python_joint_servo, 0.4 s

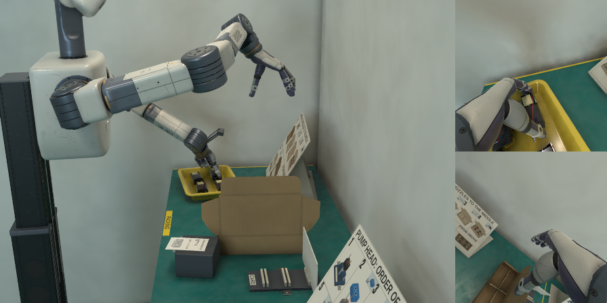R joints 105 13 -85 81 -111 87 -112, 625 23 472, 0 0 -100, 100 0 0, 96, tips 15 -12 123, 21 106 124, 4 106 125, -13 107 122, -28 104 102. L joints 29 64 -62 89 17 -69 148, 507 527 43, 43 2 -90, 6 -100 0, 86, tips 15 4 125, 24 -97 126, 6 -98 125, -10 -42 56, -22 -41 52. Torso joints 815. Base. Camera 267 -1666 846, 12 94 -31, 99 -14 -2
right.servo_j([1.834, 0.222, -1.484, 1.411, -1.940, 1.511, -1.956])
right.gripper.move(0.096)
right.move_thumb(0.015, -0.012, 0.123)
right.move_index(0.021, 0.106, 0.124)
right.move_middle(0.004, 0.106, 0.125)
right.move_ring(-0.013, 0.107, 0.122)
right.move_little(-0.028, 0.104, 0.102)
left.servo_j([0.501, 1.111, -1.085, 1.558, 0.291, -1.211, 2.587])
left.gripper.move(0.086)
left.move_thumb(0.015, 0.004, 0.125)
left.move_index(0.024, -0.097, 0.126)
left.move_middle(0.006, -0.098, 0.125)
left.move_ring(-0.010, -0.042, 0.056)
left.move_little(-0.022, -0.041, 0.052)
torso.move(0.815)
base.move(0.000, 0.000, 0.000)

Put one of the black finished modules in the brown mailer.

right.servo_j([1.833, 0.222, -1.484, 1.409, -1.940, 1.510, -1.957])
left.servo_j([0.539, 1.138, -1.073, 1.762, 0.258, -1.315, 2.478])
left.gripper.move(0.072)
left.move_thumb(0.016, -0.012, 0.127)
left.move_index(0.023, -0.089, 0.127)
left.move_middle(0.006, -0.088, 0.125)
left.move_ring(-0.011, -0.042, 0.056)
left.move_little(-0.021, -0.041, 0.052)
